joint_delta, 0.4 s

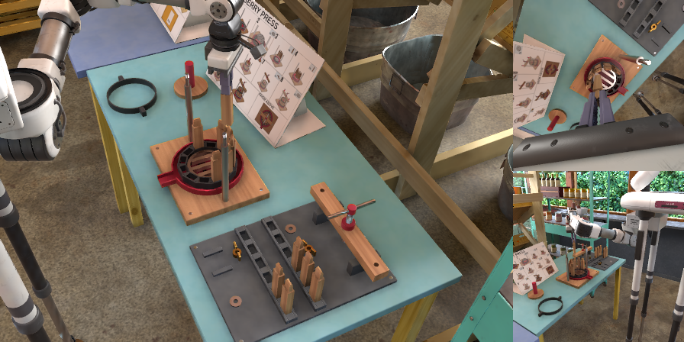R joints -67 106 79 110 72 94 -3, 684 74 291, 1 0 -100, -67 -74 0, 6. Torso joints 682. Base. Camera 276 -909 1135, 31 61 -73, 91 -42 3

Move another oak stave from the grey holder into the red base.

R409461535513547480486494
